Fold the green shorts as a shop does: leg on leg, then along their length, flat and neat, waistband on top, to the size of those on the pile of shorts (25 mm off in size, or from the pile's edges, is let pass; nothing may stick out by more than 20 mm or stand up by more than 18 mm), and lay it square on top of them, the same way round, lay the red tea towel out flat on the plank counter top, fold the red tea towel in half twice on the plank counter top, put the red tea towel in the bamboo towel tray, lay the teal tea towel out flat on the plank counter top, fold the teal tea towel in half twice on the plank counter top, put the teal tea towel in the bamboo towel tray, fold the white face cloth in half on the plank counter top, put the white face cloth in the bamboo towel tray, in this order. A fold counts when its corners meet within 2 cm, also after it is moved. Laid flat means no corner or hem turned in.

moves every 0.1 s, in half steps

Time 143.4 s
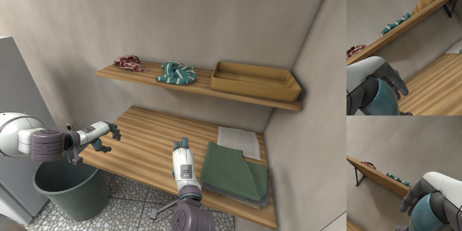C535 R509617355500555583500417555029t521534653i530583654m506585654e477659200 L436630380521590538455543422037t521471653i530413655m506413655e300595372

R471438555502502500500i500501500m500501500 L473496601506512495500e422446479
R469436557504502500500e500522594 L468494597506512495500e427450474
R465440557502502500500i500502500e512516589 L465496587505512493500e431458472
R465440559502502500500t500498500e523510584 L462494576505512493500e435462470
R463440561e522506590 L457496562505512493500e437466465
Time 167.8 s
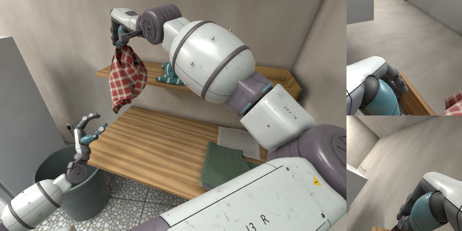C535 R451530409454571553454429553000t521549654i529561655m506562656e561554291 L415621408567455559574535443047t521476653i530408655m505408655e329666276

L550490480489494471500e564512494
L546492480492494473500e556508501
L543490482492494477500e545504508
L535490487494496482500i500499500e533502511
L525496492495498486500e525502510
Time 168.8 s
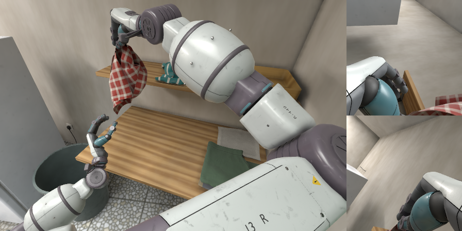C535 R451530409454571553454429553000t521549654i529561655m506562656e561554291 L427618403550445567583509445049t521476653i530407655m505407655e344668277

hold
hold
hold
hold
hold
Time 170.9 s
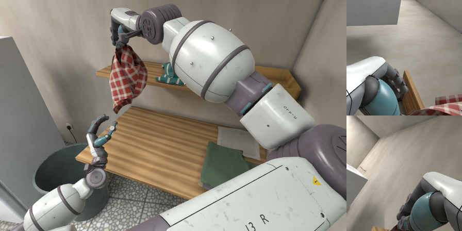C535 R451530409454571553454429553000t521549654i529561655m506562656e561554291 L427618403551445567583509445049t521476653i530407655m505407655e344668277

L507492509t501499500i500502500m500501500e492498525
L513488515e490498541
L518488519t500498500i500502500m500503500e488496551
L518482523t500497499i500503499m500502499e487494559
L518482523t500493499i500505499m500503499e489492559
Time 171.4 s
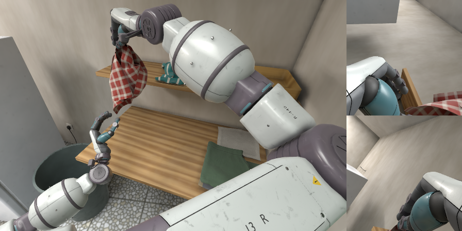C535 R451530409454571554454429553000t521549654i529561655m506562656e561554291 L431615407550445567583509445044t521474653i530410655m505410655e342667288

L516486521t500498500i500502500m500502500e492492549
L514486517t500499500e496492541
L511488515t500502500e495494535
L511490511t500498500i500504500m500504500e495494531
L509490511t500497501i500505500m500505500e495494531
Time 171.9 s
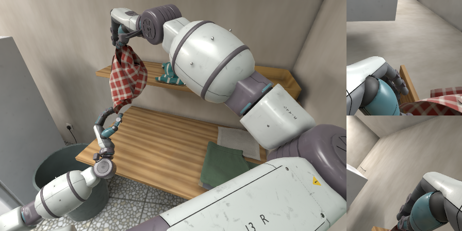C535 R451530409454571553454429553000t521549654i529561655m506562656e561554291 L434612411551445567583510445039t521472653i530413655m505413655e341665299

L507490509i500505500m500505500e494492527
L505496506t500496500i500504500m500504500e495496516
L502496504t500499500i500501500m500501500
Lt500495499i500503499m500502499
Lt500498500i500501500m500501500
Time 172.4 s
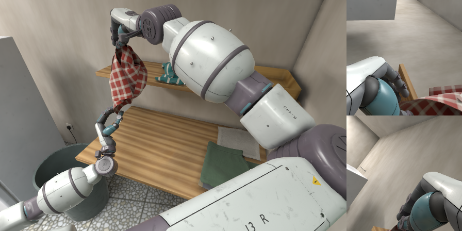C535 R451530409454571553454429553000t521549654i529561655m506562656e561554291 L435610413551445567583510445028t522467653i530419654m506418654e340664303

Lt500497500i500502500m500501500
Lt500501500i500499500
Lt500497500i500502500m500502500
Lt500496500m500501500
Lt499500500i500500501
Lt499500500i500501500m500501500
Lt500496499i500503499m500502500
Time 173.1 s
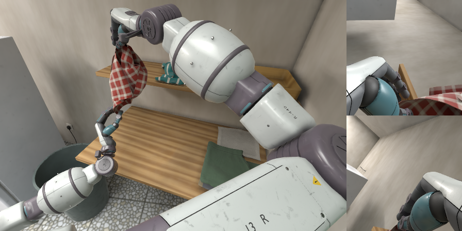C535 R451530409454571553454429553000t521549654i529561655m506562656e561554291 L435610413551445567583510445023t521464653i530420655m506420654e340664302

Lt500499500i500502500m500501500
hold
Lt500497500i500502500m500501500
Lt500500501i500502500
Lt500499500
Lt500496499i500504499m500502500
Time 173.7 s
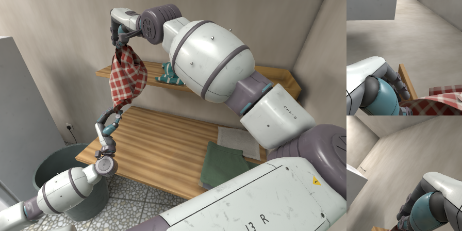C535 R451530409454571553454429553000t521549654i529561655m506562656e561554291 L435610413551445567583510445017t521461653i530424655m506422654e340664302

Lt500497500i500502500m500503500
Lt500499500i500501500m501500500
Lt500496499i500503499m500501499
Lt500498500i500502500m500503500
Lt500498500i500502500m500504500
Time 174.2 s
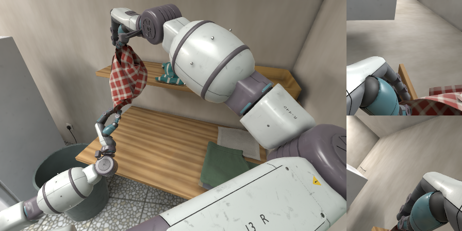C535 R451530409454571553454429553000t521549654i529561655m506562656e561554291 L435610413551445567583510445008t522456653i530428654m506426654e340664302

Lm500504501
Lt500498500i500501500m500499500
Lt500501500m500501500
Lt500499500
Lt500496499i500503499m500503499
Lt500498500i500502500m500502500
Lt500497500i500503500m500504500
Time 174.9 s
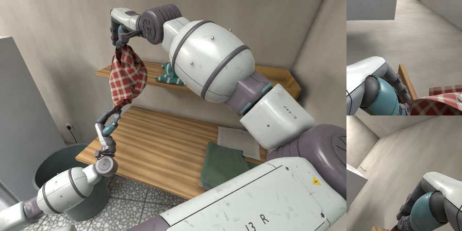C535 R451530409454571553454429553000t521549654i529561655m506562656e561554291 L435610413551445567583510445002t522453652i530431654m506430654e340664302

Li500503501m500504501
Lt500497500i500504500m500505500
Li500505500m500505500
Lt500496500i500506499m500505499
Lt500495500i500506499m500504500
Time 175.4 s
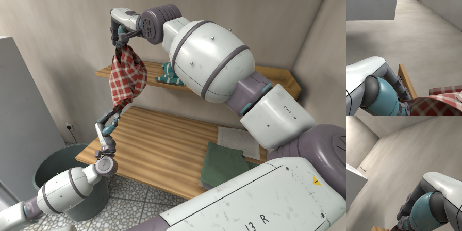C535 R451530409454571553454429553000t521549654i529561655m506562656e561554291 L435610413551445567583510445000t522453654i530434655m506437655e340664302

Lt500498499i500503499m500501500
Lt500492498i499507498m500503499
Lt501487496i499511497m500505498
Lt501484495i499512496m500505498
hold
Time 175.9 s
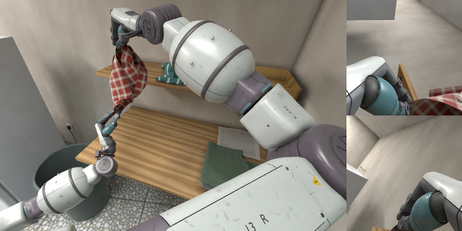C535 R451530409454571553454429553000t521549654i529561655m506562656e561554291 L435610413551445567583510445000t521453654i530436655m505439655e340664302

Lm501504498
hold
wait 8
Le511504485
Le531512459
R500500500 Le547516442
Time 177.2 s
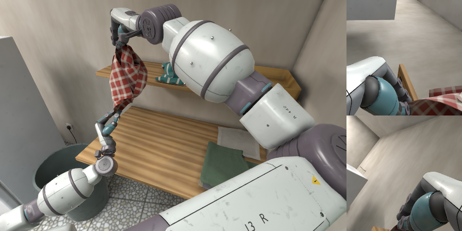C535 R450530410454571553454429553000t521549654i529561655m506562656e561554291 L435611413551446567583510445000t521453654i530436655m506439655e343665299

Le555514435
Le557510437
Le559508439
Le561504440
Le561500444
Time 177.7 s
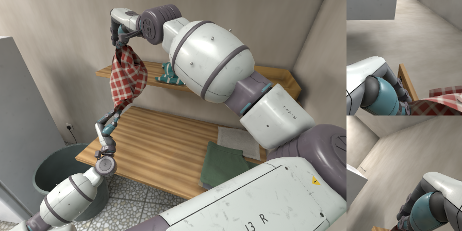C535 R450530410454571553454429553000t521549654i529561655m506562656e561554291 L435610413551445567583510445000t521453654i530436655m506439655e358668283

Le560498449
Le560496451
L498502500e560494455
R502498500 L496498500500500502500e545492466
R504502500 L494498501501500508500e509498485
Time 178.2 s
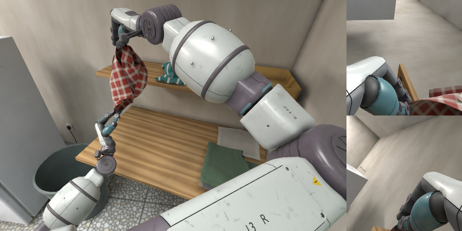C535 R451530409454571553454429553000t521549654i529561655m506562656e561554291 L435610413552446567583511445000t521453654i530436655m506439655e372667271

R508504497 L488488503501502512500e478502502
R510508495 L482484506500504518500e464506505
R514508495 L479480508500504524500
R517510492 L478476506500504528500
R521510492 L476472506503506530500
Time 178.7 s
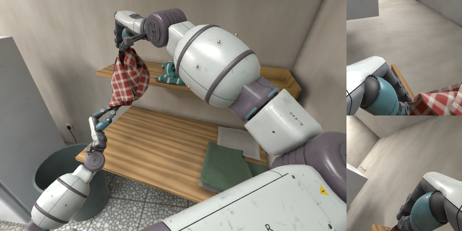C535 R454532408454571554454429553000t521549654i529561655m506562656e562555288 L431606415563457564577527442000t521453654i530436655m506439655e365668272

R521512492 L475472508501506532500
R520512494 L473472510501506532500
R518512494 L477468508501506532500
R518514494 L479468508501506532500
R519514492 L480468506501506532500
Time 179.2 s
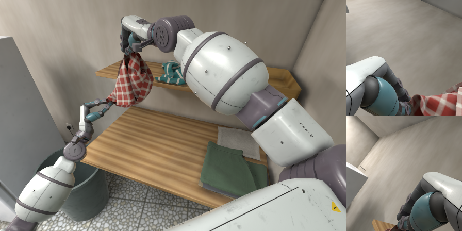C535 R459535407454571554454429553000t521549654i529561655m506562656e564558283 L426600417576475560564546439000t521453654i530436655m506439655e360668272

R519512492 L480468506503506532500
R517512492e506500481 L480466506503506532500
R516512495 L483468508501506532500e496500524
R516512495 L484466505501506530500e485500533
R518514494 L486466505501504530500e472500545
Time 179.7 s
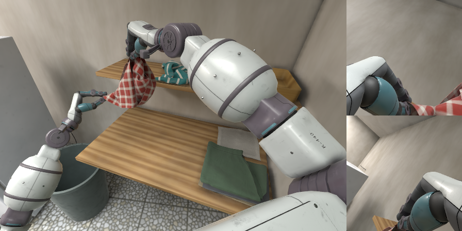C535 R464538405454571554454429553000t521549654i529561655m506562656e565559279 L421591418584499555543564436000t521453654i530436655m506439655e359668278

R518514494 L488466505501504532500
R516512495 L488464505501506532500e451496561
R516514495 L490462505501506532500e432490572
R514514495 L492464505501506532500e417484580
R514514495 L494464505501506532500e417480584
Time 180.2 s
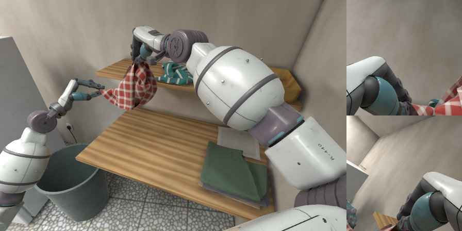C535 R468542403454571554454429553000t520549654i529562655m506562656e567561274 L419583419583523551520574435000t521453654i530436655m506439655e345666294

R516514495 L494462505501506532500
R516516495 L496462502501506532500
R516514497 L496460502501506532500
R514514497 L496460502501506532500
R514514495 L496460504501508530500
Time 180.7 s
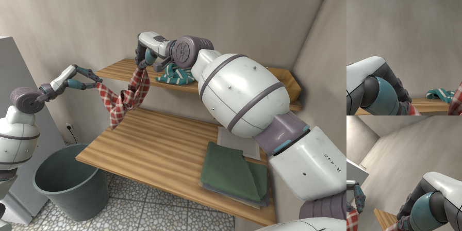C535 R472546402454571554454429553000t520549654i529562655m506562656e567563271 L418574420576545547494576435000t520453654i530436655m506439655e329658317

R514516495 L498460504501508530500
R514514495 L498458502501506532500
R514516495 L500458502501506532500
R514516495 L500458502501506532500
R514516497 L500458502501506532500
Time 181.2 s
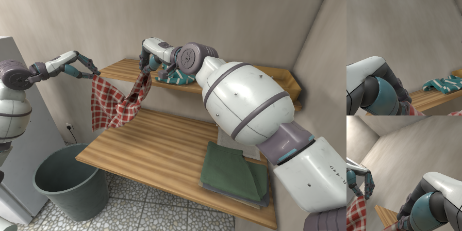C535 R475550401454571554454429553000t520549654i529562655m506562656e568565267 L417565421563565544470572437000t520453654i530436655m506439655e317642340

R512514497 L498456504501506532500
R512516495 L500458504501508532500
R512516495 L502458502501506530500
R510514497 L502462500500506528500
R508512497 L502466500500504524500
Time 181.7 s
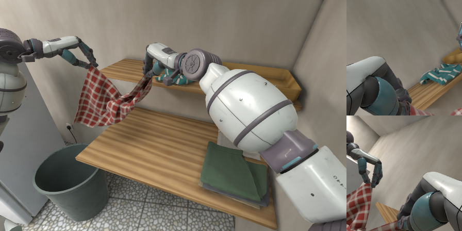C535 R478554400454571554454429553000t520549654i529562655m506562656e568568264 L417555421545579542448561440000t520453654i530436655m506439655e311621360

R506508497 L500474502500504518500
R504506498 L500484502501502512500
L500492500
hold
R500500500
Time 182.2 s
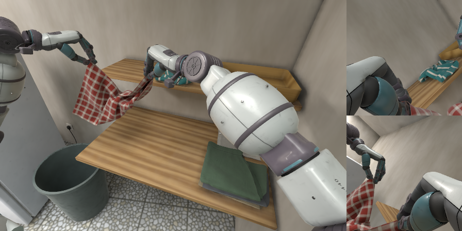C535 R479555400454571554454429553000t520549654i529562655m506562656e568568263 L416552421540582542443558441000t520453654i530436655m506439655e311613366

hold
hold
hold
hold
hold
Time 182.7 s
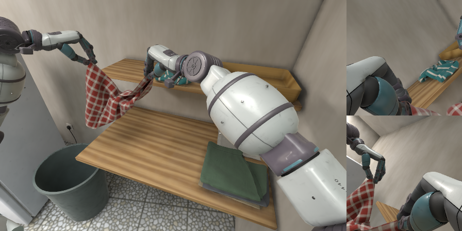C535 R479555400454571554454429553000t520549654i529562655m506562656e568568263 L417552421540582542443558441000t520453654i530436655m506439655e311613366

hold
hold
hold
hold
Rt502515495i500492497
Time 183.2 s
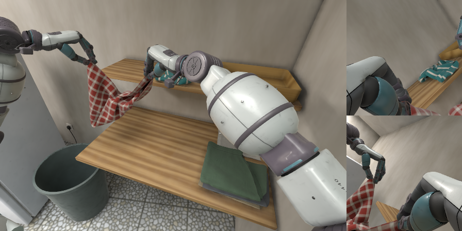C535 R479555400454571554454429553000t520549654i529562655m506562656e568568263 L417552421540582542443558441000t520453654i530436655m506439655e311613366

Rt502510496i500497498m500498497 L500498500
Rt501506498i500501500m500499498 L502496500
Rt501499499i500505500m500504499 L502492500
Rt501501500i500502500m501502500 L502490500
R502500498t501497500i500504500m501506500 L502488500
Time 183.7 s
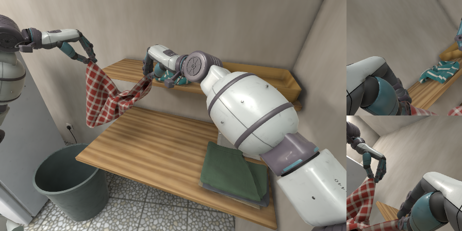C535 R479555400454571554454429553000t521549653i530566655m506566655e568568263 L417551421540582542443558441000t520453654i530436655m506439655e312612367

Rt501499500i500502500m500503500 L502486500
Rt500495500i500505500m500505500 L504482498
R502500498t500499500i500502500m500501500 L504482498
R504502496500502502500t500496500i500504500m500503500 L506480497
R507504491502502502500t500499500i500501500m500501500 L506474497
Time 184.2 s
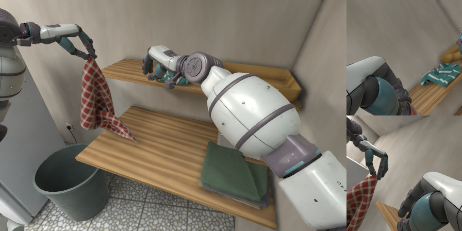C535 R479555399454570554454429554005t521545653i530571655m506571654e568568262 L418546421540582542443558441000t520453654i530436655m506439655e314609370

R519508484504504504500t500495500i500504500m500504500e507496465 L512464495
R530512475504506504500t500499500i500501500m500501500e508498451 L517456492
R541518466505508506500t500496500i500504500m500504500e507506437 L523450490
R547524462507506505500t500499500i500501500m500501500e506510429 L527448490
R549530462506506503500t500495500i500504500m500504500e504510427 L527452492
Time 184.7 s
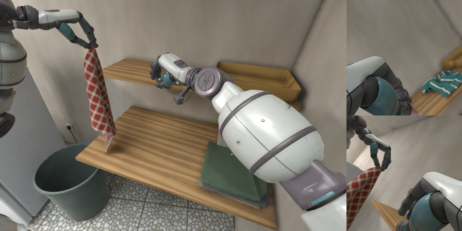C535 R488559392454566560460425552013t521541653i530574655m506575655e570569249 L423534419540582542443558441000t520453654i530436655m506439655e321601378

R545530464504506504500t500499500i500501500m500501500 L527456492
R502498498500500500500t500496500i500504500m500504500 L500508498
Rt500494500i500507500m500506500
Rt500490500i500510500m500509500
R504498498t501489500i500511500m500511500
